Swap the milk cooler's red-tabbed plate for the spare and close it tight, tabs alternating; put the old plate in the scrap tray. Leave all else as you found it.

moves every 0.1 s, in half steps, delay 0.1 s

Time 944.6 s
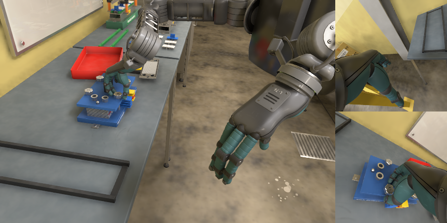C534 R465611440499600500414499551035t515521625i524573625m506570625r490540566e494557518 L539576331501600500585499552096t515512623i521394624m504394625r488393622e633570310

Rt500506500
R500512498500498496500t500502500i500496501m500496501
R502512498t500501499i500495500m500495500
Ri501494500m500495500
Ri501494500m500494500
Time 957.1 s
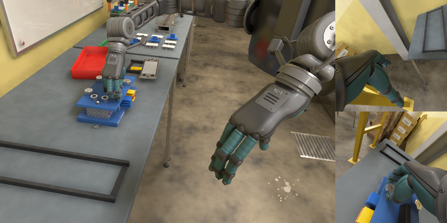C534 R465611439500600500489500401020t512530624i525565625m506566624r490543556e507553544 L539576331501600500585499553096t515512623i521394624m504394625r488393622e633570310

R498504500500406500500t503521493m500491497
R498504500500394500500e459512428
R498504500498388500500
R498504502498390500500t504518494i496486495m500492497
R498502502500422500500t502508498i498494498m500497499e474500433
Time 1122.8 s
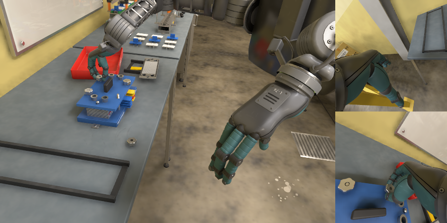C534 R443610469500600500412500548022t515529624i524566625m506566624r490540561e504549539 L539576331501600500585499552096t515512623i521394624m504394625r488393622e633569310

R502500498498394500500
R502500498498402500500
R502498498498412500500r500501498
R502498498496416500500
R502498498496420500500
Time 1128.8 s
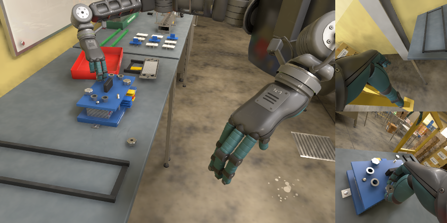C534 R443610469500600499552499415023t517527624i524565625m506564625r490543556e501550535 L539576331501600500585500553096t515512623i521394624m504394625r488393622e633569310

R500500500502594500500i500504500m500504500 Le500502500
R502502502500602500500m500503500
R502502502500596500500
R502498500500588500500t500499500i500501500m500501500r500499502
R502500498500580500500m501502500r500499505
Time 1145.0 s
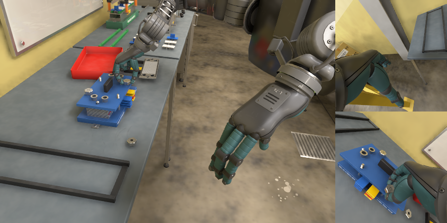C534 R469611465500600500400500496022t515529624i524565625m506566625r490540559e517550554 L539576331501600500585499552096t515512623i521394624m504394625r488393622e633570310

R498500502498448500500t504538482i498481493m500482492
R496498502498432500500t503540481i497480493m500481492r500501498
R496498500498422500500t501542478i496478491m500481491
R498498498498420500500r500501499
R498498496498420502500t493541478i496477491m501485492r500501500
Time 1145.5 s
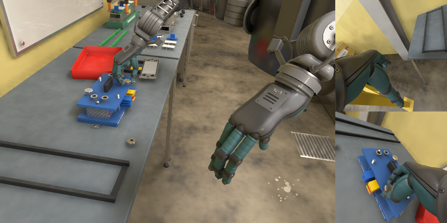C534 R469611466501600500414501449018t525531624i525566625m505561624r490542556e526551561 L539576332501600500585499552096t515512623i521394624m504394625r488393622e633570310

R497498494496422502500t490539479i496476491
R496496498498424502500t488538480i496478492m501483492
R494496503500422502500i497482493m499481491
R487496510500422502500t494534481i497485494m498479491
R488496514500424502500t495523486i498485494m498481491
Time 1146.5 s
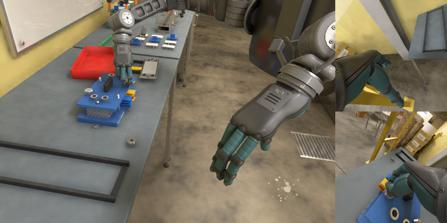C534 R470611463501600498511498401000t529554617i524558624m505555623r490543556e519551556 L539576331501600500585499553096t515512623i521394624m504394625r488393622e633570310

Rt494517489i498482493m500486492
Rt492495502i505492497m501499498r500499504
Rt490470509i506509501m501515502r500499506
Rt487460510i504517501m501521502r500498509
Rt487461510i503517501m501521502r500498507
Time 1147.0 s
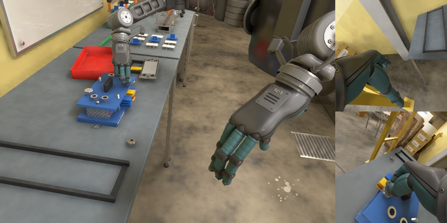C534 R468610463500600498511498401000t528556615i520560624m506557623r490542559e519551556 L539576331501600500585500552096t515512623i521394624m504394625r488393622e633570310

Rt488459508i502510501m500511501
Rt489462504m500503500
Rt489464502m500499500
Rt490467501
Rt498493501
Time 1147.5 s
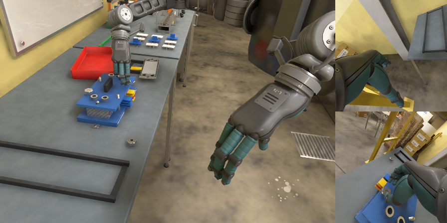C534 R468609464500600499510499401046t513515624i524575626m506576625r490540566e519550557 L539576331501600500585500552096t515512623i521394624m504394625r488393622e633570310

Rt504512501
Rt505516501
Rt504512500
hold
hold
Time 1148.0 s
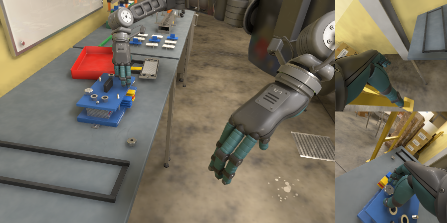C534 R469611464500600499510499401044t514516624i524575626m506575625r490540566e519551557 L539576331501600500585499553096t515512623i521394624m504394625r488393622e633570310

hold
R500496500
R500490500
R500482500
R500480502
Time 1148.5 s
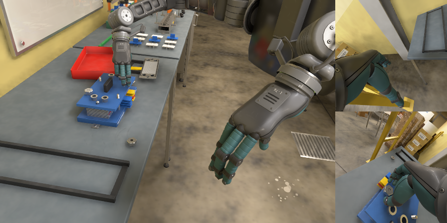C534 R469609464500600500510499401042t515518624i524575626m506575625r490540566e519551557 L539576331501600500585499552096t515512623i521394624m504394625r488393622e633570310

R500482502500516500500i500497499m500499500
R502492500502550500500t501508499i499494499m500496499r500500498
R502500500502574500500t500501500i500498500m500499500r500500499
R502502500500580500500t500501500m500499500r500500501
R500500500500580500500r500500501
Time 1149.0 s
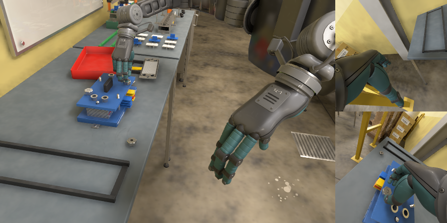C534 R469607465500600500473500404036t515522624i524572625m506573625r490540565e524550560 L539576331501600500585499552096t515512623i521394624m504394625r488393622e633570310

R500500500500578500500
R502500500502578500500
R502500500502580500500
R500500498500582500500
R498500498500590500500
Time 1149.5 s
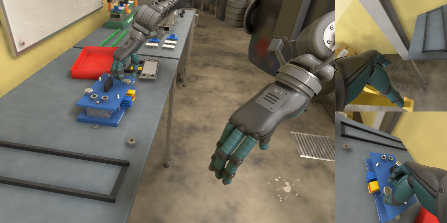C534 R469606465500600500416500446037t515521624i524573626m506573625r490540566e527550562 L539576331501600500585499553096t515512623i521394624m504394625r488393622e633570310

R498502500502594500500
R498510500502564502500
R498518500500526500500
R500522502
R500518502
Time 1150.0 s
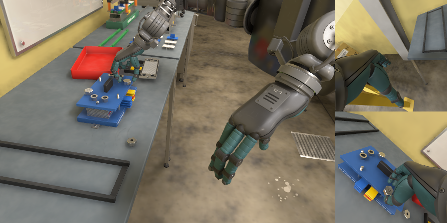C534 R469609465500600499400500497037t515521624i524573626m506573625r490540566e517551555 L539576331501600500585499552096t515512623i521394624m504394625r488393622e633570310

hold
R500502498
Rt500504500i500494500m500496500
hold
Rt500504500i500494499m500495500
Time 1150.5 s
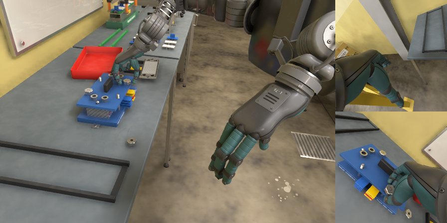C534 R469611465500600500400500497033t515522624i524570626m506571625r490540566e517552554 L539576331501600500585499552096t515512623i521394624m504394625r488393622e633570310

Rt500503500i500494499m500495500
Rt500503500i500495500m500495500
Rt500503500i500501500m500495500
Rt500499500i499500500m500499500
Rt500507499i499496499m500497499r500500499
Rt501514496i499491498m500494497r500500497
Rt501515496m499493497
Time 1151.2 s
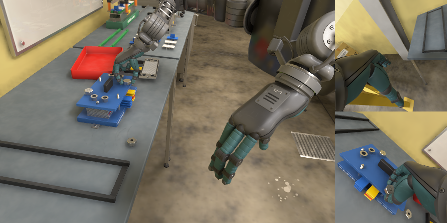C534 R469610465500600500400500497025t515526624i524566625m506566626r490540566e517552554 L539576331501600500585499553096t515512623i521394624m504394625r488393622e633570310

Rt501515496i499491498m499491497r500500497
Rr500500497
hold
Rm500492497r500500497
hold
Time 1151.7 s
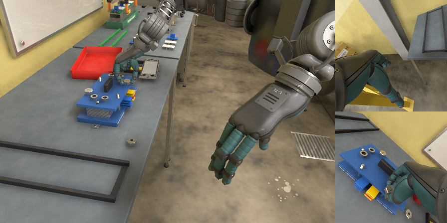C534 R469610465500600500400500497022t515527624i524564626m506565625r490540561e517552554 L539576331501600500585499553096t515512623i521394624m504394625r488393622e633570310

Rr500501497
hold
R502502502
Rm500493497r500501498
hold
Rt502517495i498490497m500492497r500501499
Rt502519494i498489496m500491496r500501499
Rt502521493i497488496m500489496
R502502502500494500500t503530489i497483494m499485494r500501500
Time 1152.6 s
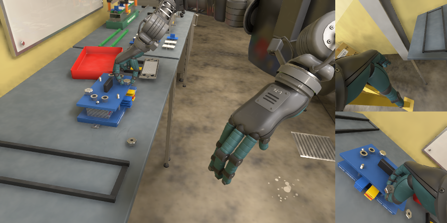C534 R469611465500600499400500497021t515528624i525564626m506565625r490542556e517552555 L539576331501600500585499553096t515512623i521394624m504394625r488393622e633570310

R502500502500478500500t504535485i496480492m499482492
R500500502500460500500t504536484i497479492m499481492
R500500502500442500500t504536484
R500500502498428500500t502536484
R500500500498420500500
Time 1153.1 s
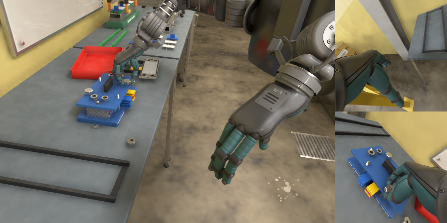C534 R469611465500600500405500470019t520529624i525564625m506562625r490543556e522551559 L539576331501600500585499552096t515512623i521394624m504394625r488393622e633570310

R500500498498418500500t494536484i495477491m500486493
R500498498498420500500e511502507
R498498500498424500500t488533485i494478491m501485493
R496498502498424500500t487532485i494482492m501483492
R491498507498424502500t487528486i495486494m500481491
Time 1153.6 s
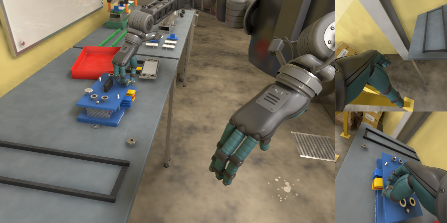C534 R469611464501600500448500415011t527535623i526558624m506563625r490543556e527550562 L539576331501600500585499553096t515512623i521394624m504394625r488393622e633570310

R485496510498424502500t495528486i497488495m498480491
R483494510500426502500
R481492510500448502500i498487495m498481491
Rm499481491e487496490
Rt493518490i497483493m498481491
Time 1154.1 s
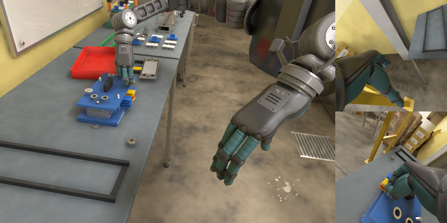C534 R471611463501600499509499400000t528549618i523555624m507559624r490543556e520552557 L539576331501600500585499553096t515512623i521394624m504394625r488393622e633570310

Rt492519490m495482492
Rt495519490
Rt495511495i499489496m501487494r500499501
Rt491490503i501504500m502500498r500499505
Rt488472506i502517501m501514500r500497509
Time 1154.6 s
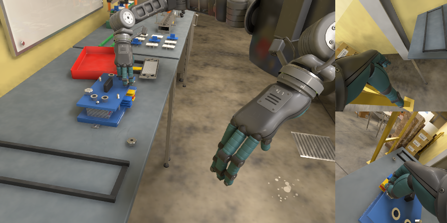C534 R471611463501600499511499401000t528549618i522556624m504558625r490543557e520551557 L539576331501600500585499552096t515512623i521394624m504394625r488393622e633569310

Rt488469506i501519501m501517500r500498508
Rt485463507m501517501
Rt483459505m501507500r500500502
Rt482459504m501501500
Rt489485499
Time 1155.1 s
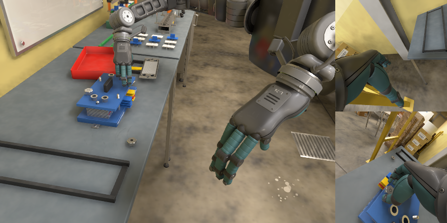C534 R469610465500600500510500400046t516514624i523575626m506577625r490540566e520551557 L539576332501600500585499552096t515512623i521394624m504394625r488393622e633569310

Rt500506500
Rt503513501
Rt504511501
hold
Rt501503500
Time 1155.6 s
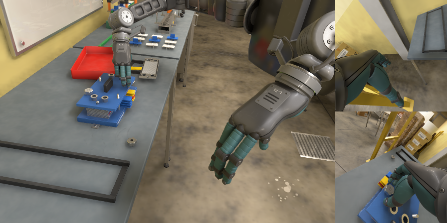C534 R469611465500600500510500400044t514516625i523575626m507576625r490540566e520551557 L539576331501600500585499552096t515512623i521394624m504394625r488393622e633569310

hold
R500494500
R500486500
R500482500
R502482502500502500500t500503500i500498500m500497500
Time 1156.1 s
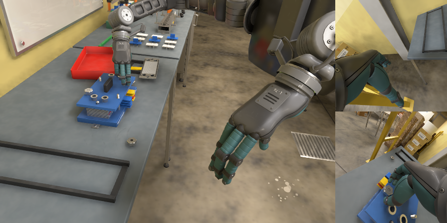C534 R469609465500600500510500400042t515518624i523575626m507576625r490540566e520551557 L539576331501600500585499553096t515512623i521394624m504394625r488393622e633569310

R502486500500528500500t501505500i500497500m500498500
R500494500500560500500t500502500i500498500
R502500502502578500500m500499500
R502500502500580500500t500499500
R502500498500580500500
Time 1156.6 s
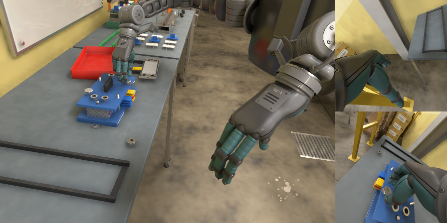C534 R469607465500600501467500406037t515521624i523573626m507573625r490540566e525549561 L539576331501600500585499552096t515512623i521394624m504394625r488393622e633569310

R502502498500578498500
R500500500502578498500
R498500500502580500500
R498500498502586502500
R500500500502596502500
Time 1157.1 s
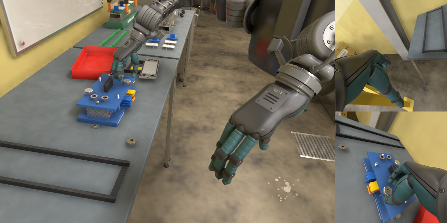C534 R469607465500600500413500451037t515521624i523573626m507573625r490540566e526549562 L539576331501600500585499553096t515512623i521394624m504394625r488393622e633569310

R498504500500586502500
R498514500500548500500
R500522500
R502520502
R500514500
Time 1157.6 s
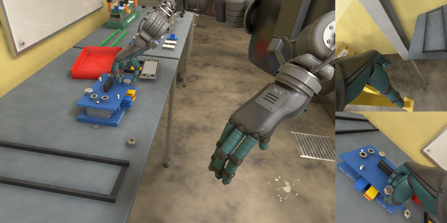C534 R469609465500600500400500497037t515521624i523573626m507573625r490540566e517552555 L539576331501600500585499552096t515512623i521394624m504394625r488393622e633569310

hold
R500502500
Rt500505500i500495500m500496500
hold
Rt500505500i500494500m500495500
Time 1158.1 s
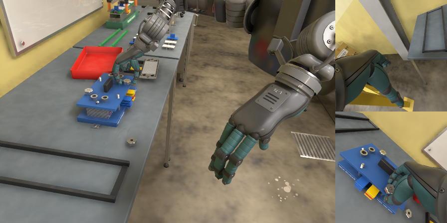C534 R469611465500600500400500497033t515523625i523571626m507571625r490540566e517552554 L539576331501600500585499552096t515512623i521394624m504394625r488393622e633569310

Rt500505500i500494500m500495500
Rt500504500i500497500m500495500
Rt500505500i500500499m499500500
Rt501507498i499495498m500497499r500500499
Rt501515495i499490497m500494497r500500497
Rt501515495m500492497
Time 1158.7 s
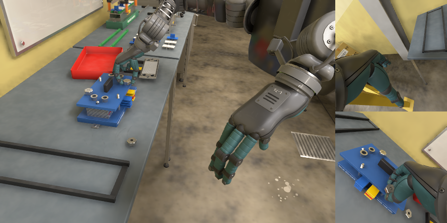C534 R469611465500600500400500497024t515528625i524567625m506567625r490540566e517552554 L539576331501600500585499553096t515512623i521394624m504394625r488393622e633569310

Ri499490498r500500497
Rr500500497
hold
Rr500500497
R500500500500498500500t502517495i498489497m500491497r500501497
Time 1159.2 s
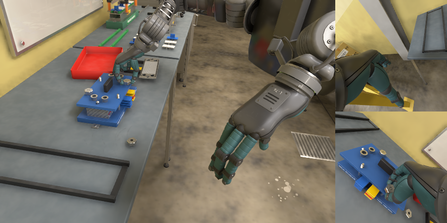C534 R469611465500600500400500497022t515529624i524566626m506566625r490540561e517552554 L539576331501600500585499553096t515512623i521394624m504394625r488393622e633569310

R500498500500486500500t503529489i497484495m499486495
R500498502500470500500t504535485i497480493m499483493r500501498
R500500502498450500500t504536484r500501498
R500498502498434500500t503538482i497478492m500482492
R498498500498424500500t502542478i496475490m500481490r500501499
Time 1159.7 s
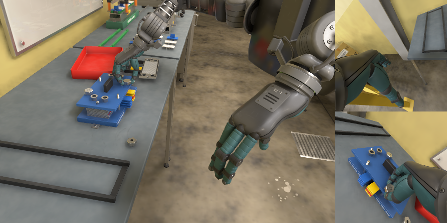C534 R469611465500600500405500470020t520530624i524566626m505564625r490542557e521551558 L539576331501600500585499552096t515512623i521394624m504394625r488393622e633569310

R498498498498420500500t500547472i495470487m500478488
R500498496498420500500t496547472m499481490
R500496496498422500500t493545473r500501499
R496496498498424500500t491543474i495470486m505483490
R498496496498424500500t488541475i496468485
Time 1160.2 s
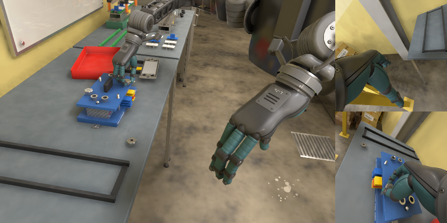C534 R469611465500600500447500415011t530536622i523566626m500558623r490543556e527548562 L539576331501600500585499552096t515512623i521394624m504394625r488393622e633569310

R496496500500424502500t486538476i495473487m504479488
R489498513502424502500t495526483i496479491m498478489
R490496517502432502500
R490496517502460502500t496525483i495477490m500481490
Rt495526482i494474488m501481490
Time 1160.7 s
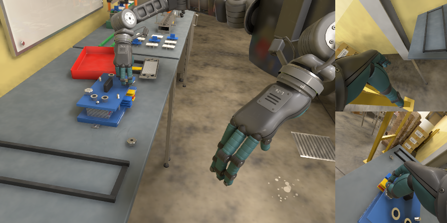C534 R470611462500600499509499400000t528554616i524558625m504555622r490543555e520551557 L539576331501600500585499553096t515512623i521394624m504394625r488393622e634569310

R492496517502500500500t495526481i494473487m500481489
Rm499480489
Rt495527480i494472487m499480488
Rt496525482i494474488m499481489r500500501
Rt493510495i497486494m500493495r500498503
Rt490482505i500506499m500511500r500497506
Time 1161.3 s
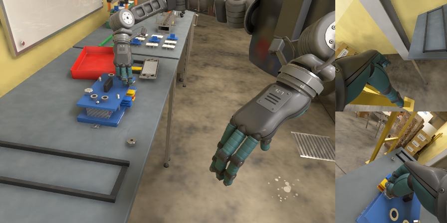C534 R470611462500600498511498401000t529553617i524558625m506554623r490543556e519551557 L539576331501600500585500553096t515512623i521394624m504394625r488393622e633569310

Rt487465507i500517500m501521502r500499506
Rt486462507i500516500m500522502r500498507
Rt485456508m500514502r500499505
Rt484452506m500504500
Rt482448505m500499500
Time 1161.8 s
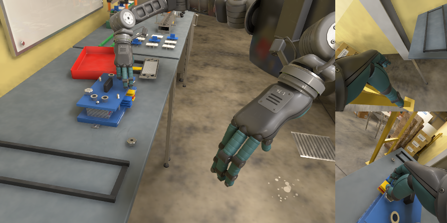C534 R471611461501600497511497401014t524547617i524575625m506577625r490540565e519551557 L539576330501600500585499553096t515512623i521394624m504394625r488393622e633569310

Rt481445503
Rt480447503
R480500537t480448502
R478496539t479449502
R478488539t479449501
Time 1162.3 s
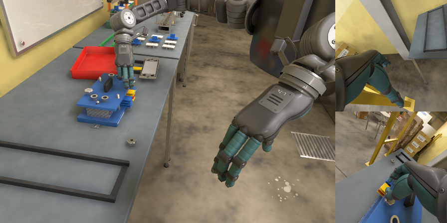C534 R472610460501600497511497401020t521540619i524575625m506575625r490540566e519551556 L540576330501600500585499553096t515512623i521394624m504394625r488393622e634569310

R476480539t479450501
R475476541506512503500t489467504i500497500m500498500
R473476542508544503500t494475504
R483494530506572499500t498491501
R504504500502580500500t504503499
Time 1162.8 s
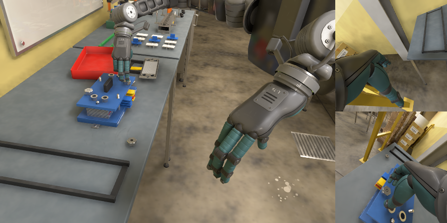C534 R468606466500600500489500401046t511512625i524573625m506574625r490540566e522550559 L538576333500600501585499552096t515512623i521394624m504394625r488393622e633569310

R509504489500576500500t503498500m500499500
R504500498502574500500t502505499i499497499m500496499
R498498504502576500500t501506500i499500500m500499500
R500500502502578500500t501510499i499497500m500497500r500500499
R502502496500580500500t500500501i500502501m500502501r500500501
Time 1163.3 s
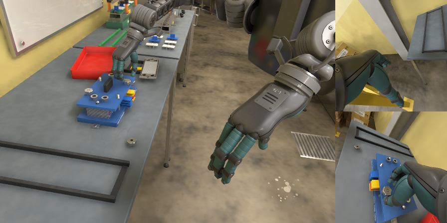C534 R469606465500600500427500431036t515520624i523571625m506571625r490540566e528547563 L539576332501600500585499552096t515512623i521394624m504394625r488393622e633569310

R500502498500588500500t499500500
R496500500502598500500r500500501
R498506500502576502500
R500516498
R502522502500508500500
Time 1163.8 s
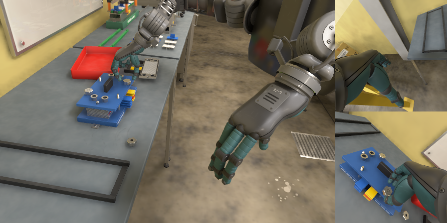C534 R469607464499600500400499496037t515521624i523573626m506573625r490540566e518552555 L539576331501600500585500553096t515512623i521394624m504394625r488393622e633569310

R500520504
R498512500
hold
hold
R502500502t500502500i500497500m500497500
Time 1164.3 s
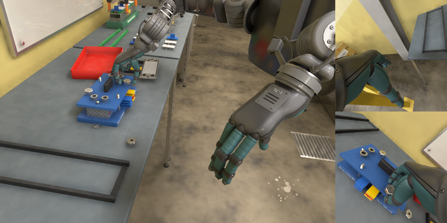C534 R469611465499600500400499497037t515521624i523573626m506573625r490540566e517553555 L539576331501600500585499553096t515512623i521394624m504394625r488393622e633569310

Rt500505500i500494500m500495500
Rm500495500
Rt500504500i500494500m500495500
Rt500503501i500499500m500495500
R500500500t500503501m500495500
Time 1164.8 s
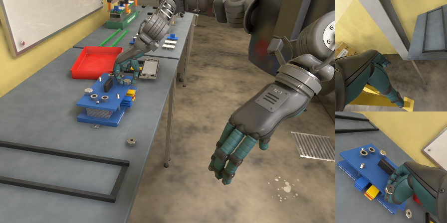C534 R469611465499600500400499497026t515526624i524567626m506567626r490540566e517553555 L539576331501600500585499553096t515512623i521394624m504394625r488393622e633569310

Rt500504500m500500499
Rt501506498i500494498m500496498r500500499
Rt501514495i499489497m500492496r500500497
Rt502521492i498486496m499488495
Rt502517495i498489498m499490497r500500497
Rt502514496i499491498m500492498r500500497
Rt502515496r500500497
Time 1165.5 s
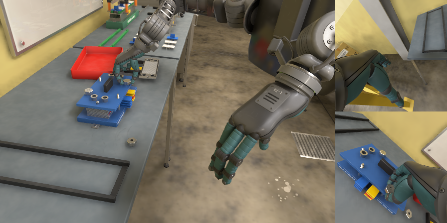C534 R469611465499600500400499497022t515528624i524565626m505565625r490540563e517553555 L539576331501600500585499553096t515512623i521394624m504394625r488393622e633569310

Rt502514496r500500497
Rr500500497
Rt502515496m499492497
R502500500500490500500t503525491i498486495m499487494r500501498
R500500500500474500500t504530488i497484494m499485493
